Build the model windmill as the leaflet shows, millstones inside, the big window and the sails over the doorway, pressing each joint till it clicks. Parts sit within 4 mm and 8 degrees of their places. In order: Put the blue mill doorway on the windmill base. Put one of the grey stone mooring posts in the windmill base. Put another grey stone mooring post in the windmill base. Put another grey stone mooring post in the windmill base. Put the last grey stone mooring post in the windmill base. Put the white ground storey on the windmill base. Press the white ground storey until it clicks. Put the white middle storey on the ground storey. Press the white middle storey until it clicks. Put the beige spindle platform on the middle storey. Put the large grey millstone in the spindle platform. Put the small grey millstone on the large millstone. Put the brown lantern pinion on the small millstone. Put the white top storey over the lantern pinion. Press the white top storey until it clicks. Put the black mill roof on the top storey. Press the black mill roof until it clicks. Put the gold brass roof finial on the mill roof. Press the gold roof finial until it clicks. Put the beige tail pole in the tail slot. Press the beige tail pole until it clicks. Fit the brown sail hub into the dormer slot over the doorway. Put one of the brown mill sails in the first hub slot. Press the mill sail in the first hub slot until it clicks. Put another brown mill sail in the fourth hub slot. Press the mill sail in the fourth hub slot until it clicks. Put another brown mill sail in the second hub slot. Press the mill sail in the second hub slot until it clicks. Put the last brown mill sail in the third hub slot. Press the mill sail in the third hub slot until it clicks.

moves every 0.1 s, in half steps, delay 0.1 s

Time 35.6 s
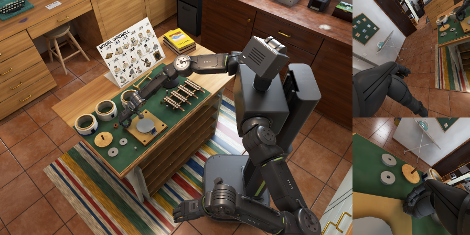C553 R421798459500600504404501471005t513528605i520545605m505545606r491535550l482534545e502725499 L506733317500600500600500495081t513510603i518411604m503410605r489410602l476412586e593723306

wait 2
Rt500503499i499499499m500498499
Rt500501500i500501500m500499500
Rt500499500m500501500
Rt500498500i500502500m500502500
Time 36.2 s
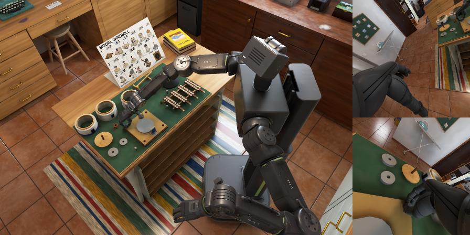C553 R421798459500600504404501471006t513527605i520546605m505545606r491535550l482534545e502725499 L506733317500600500600500495081t513510603i518411604m503410605r489410602l476412586e593723306

Rt500498500i500502500m500503500
Rt500497500i500503500m500503500
Rt500494500i500509500m500509500r500500502l500500501
Rt500497499i500508500l500500502
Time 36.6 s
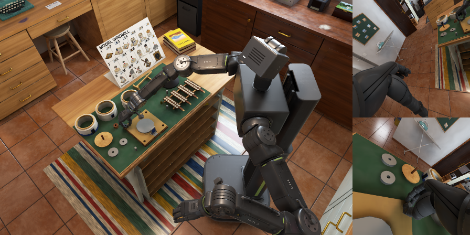C553 R421798459500600504404501471011t513525605i520548605m505548606r491535550l482534545e502725499 L506733317500600500600500495081t513510603i518411604m503410605r489410602l476412586e593723306

Rr500500503l500500502
R496500502t500501500
R496480502t500499500i500502500m500502499l500500501
R496456502r500500502l500500501
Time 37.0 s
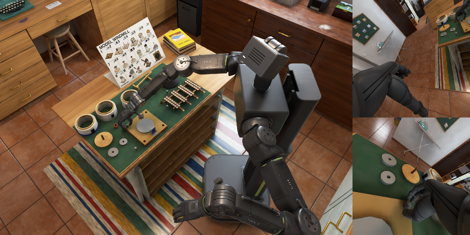C553 R421798459500600504404501471022t513522604i520556605m505556606r491535552l482534547e502725499 L506733317500600500600500495081t513510603i518411604m503410605r489410602l476412586e593723306

R499444504502490497500l500500501
R504448508508478493500t500499500i500501500m500502500
R515458522512466489500r500499501
R530472537513460487500
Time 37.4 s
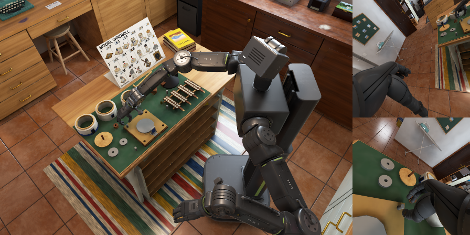C553 R422789460500600506406502466025t513521604i520558605m505558605r491535554l481534548e502720503 L506733317500600500600500495081t513510603i518411604m503410605r489410602l476412586e593723306

R548482561513458487500
R564492580510456487500r500499501e531468586
R576498594507456488500e539476598
R584502603503458487500e553482604 Le512506504
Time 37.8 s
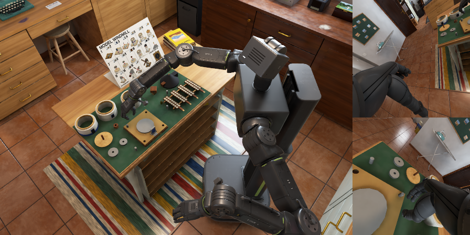C553 R430785468505599514417512445026t513520604i520558605m505559605r491534555l481534548e506717514 L506733317500600500600500495081t513510603i518411604m503410605r489410602l476412586e593723306

R586508607502462488500
R586506610499466489500
R586510610497468490500
R585510611496468492500
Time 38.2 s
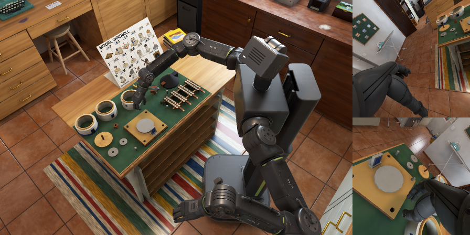C553 R445785486506598518433517428026t513520604i520558605m505559605r491533556l481534548e516715532 L506733317500600500600500495081t513510603i518411604m503410605r489410602l476412586e593723306

R584510613495468493500
R584512616492468494500e585500570
R584514616489468494500
R583518615485466496500
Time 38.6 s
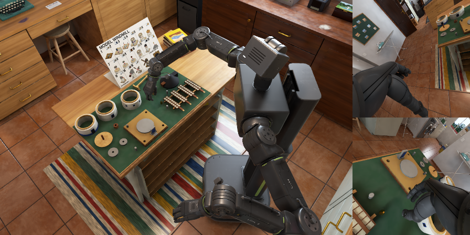C553 R460786504506598516448517416026t513520604i520558605m505559605r491533556l481534548e531717546 L506733317500600500600500495081t513510603i518411604m503410605r489410602l476412586e593723306

R574526605482464501500
R563534594479464504500
R542536569481470505500
R523536542483476505500
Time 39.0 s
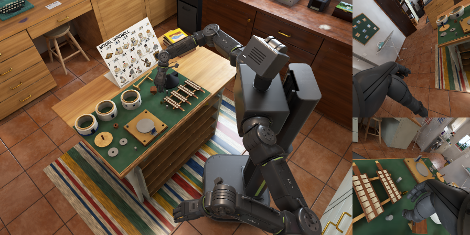C553 R473789522503600508467508406026t513520604i520558605m505559605r491533556l481534548e544719553 L506733317500600500600500495081t513510603i518411604m503410605r489410602l476412586e593723306

R508528522490486503500
hold
hold
hold
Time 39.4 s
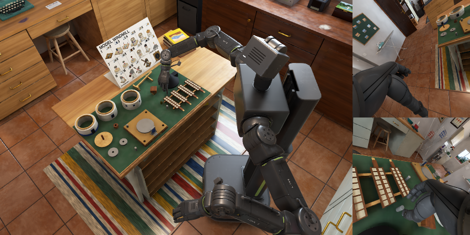C553 R477793527500600500477500403026t513520604i520558605m505559605r491533556l481534548e545722553 L506733317500600500600500495081t513510603i518411604m503410605r489410602l476412586e593723306

hold
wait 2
R498520503
R498536503t500502500i500497500m500498500l501498502
R498546503t500504500i500495500m500495500
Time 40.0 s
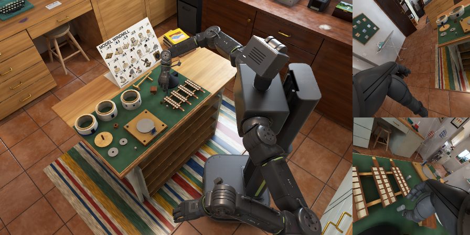C553 R477794527500600501477501403026t513520604i520558605m505559605r491533556l481534548e545722553 L506733317500600500600500495081t513510603i518411604m503410605r489410602l476412586e593723306

R498544503t500504500
R499530504t500504500i500495500m500495500
R499518504499498502500t500503500i500495500m500495500
R498508503t500503500i500495500m500495500
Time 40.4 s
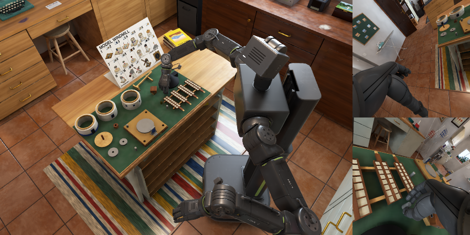C553 R477800527500600500477500403015t513525604i520552605m505553605r491533556l482532550e544725552 L506733317500600500600500495081t513510603i518411604m503410605r489410602l476412586e593723306

Rt500504500i500495500m500495500
Ri500495500m500495500
Rt499504500i499494500m500495500
Rt500501500i499497500m500499500
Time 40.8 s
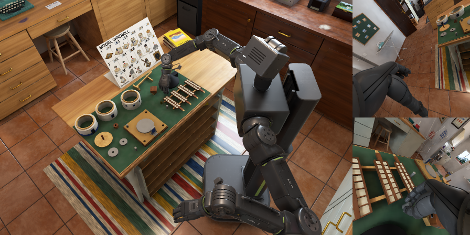C553 R477801527499600500478500402007t513528605i521546606m505548606r491533556l482532550e544726552 L506733317500600500600500495081t513510603i518411604m503410605r489410602l476412586e593723306

Rt500506498i499498498m500498498r500501498l500500499
Rt501508497i499498498m500497498r500500497l501500498
Rt500506498i500499499m500498499
Rt500504499r500500498l501500498
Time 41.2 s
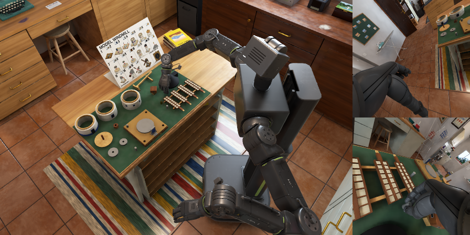C553 R477801527499600500478500402005t513529604i520546605m506547605r491534554l482533549e544726552 L506733317500600500600500495081t513510603i518411604m503410605r489410602l476412586e593723306

Rr500500498l500500498
R498492503i499498499r500500498e507480508
R498468503
R488452493500496497500
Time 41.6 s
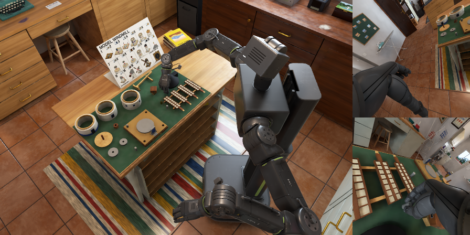C553 R477799527499600500478500402006t513529604i520546605m506548605r492533552l482533547e544725552 L506733317500600500600500495081t513510603i518411604m503410605r489410602l476412586e593723306

R474448474500486497500r500501499l500501499
R456464449500480497500
R441488427500482497500
R429506410501488498500
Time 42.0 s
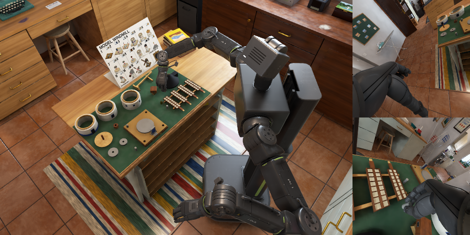C553 R473791521500600500485500401006t513529604i520546605m506548605r492534551l482533546e541722551 L506733317500600500600500495081t513510603i518411604m503410605r489410602l476412586e593723306

R424510403
R423506400t500505498m499497498r500501499l500501499e427502441
R425500399500502500500t500506498
R426498400499506502500t500507498i499497499m500496498r500501498
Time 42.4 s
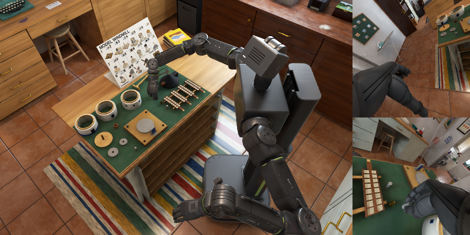C553 R460792504501600500489501401005t513529604i520546605m505547605r492535550l482534545e527725542 L506733317500600500600500495081t513510603i518411604m503410605r489410602l476412586e593723306

R426498403499512502500l500500499
R437506419500516503500
R454518443500518503500
R474524469500514503500
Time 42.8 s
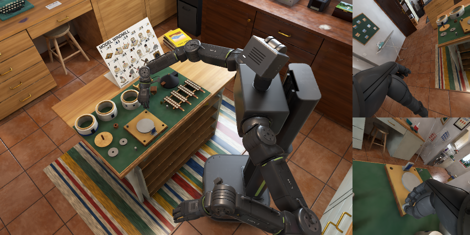C553 R449792488501600500483501402005t513529604i520546605m505547605r492535549l481534544e517726530 L506733317500600500600500495081t513510603i518411604m503410605r489410602l476412586e593723306

R486520489
R492512497499504502500
hold
R496504502
